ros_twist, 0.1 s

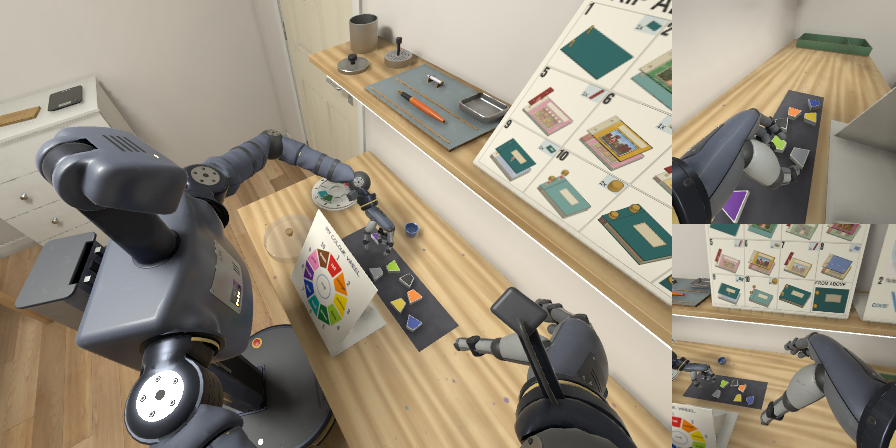R 527 -257 526, -8 57 -82, 99 15 0, 96, tips 15 -12 123, 21 106 124, 4 106 125, -13 107 122, -28 104 102. L 490 170 89, -35 -51 -79, -81 59 -2, 30, tips 15 -16 124, 15 -77 125, 6 -43 74, -10 -40 66, -22 -39 60. Camera 331 -354 915, 5 63 -78, 98 -20 -10

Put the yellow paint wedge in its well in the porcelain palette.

right_twist: {linear: {x: 0.000, y: 0.000, z: 0.000}, angular: {x: 0.00, y: 0.00, z: 0.00}}
right_gripper: {position: 0.096}
right_thumb: {thumb_x: 0.000, thumb_y: 0.000, thumb_z: 0.000}
right_index: {index_x: 0.000, index_y: 0.000, index_z: 0.000}
right_middle: {middle_x: 0.000, middle_y: 0.000, middle_z: 0.000}
right_ring: {ring_x: 0.000, ring_y: 0.000, ring_z: 0.000}
right_little: {little_x: 0.000, little_y: 0.000, little_z: 0.000}
left_twist: {linear: {x: 0.034, y: -0.240, z: -0.021}, angular: {x: 0.21, y: -0.20, z: -0.78}}
left_gripper: {position: 0.030}
left_thumb: {thumb_x: 0.000, thumb_y: 0.000, thumb_z: 0.000}
left_index: {index_x: 0.000, index_y: 0.000, index_z: 0.000}
left_middle: {middle_x: 0.000, middle_y: 0.000, middle_z: 0.000}
left_ring: {ring_x: 0.000, ring_y: 0.000, ring_z: 0.000}
left_little: {little_x: 0.000, little_y: 0.000, little_z: 0.000}
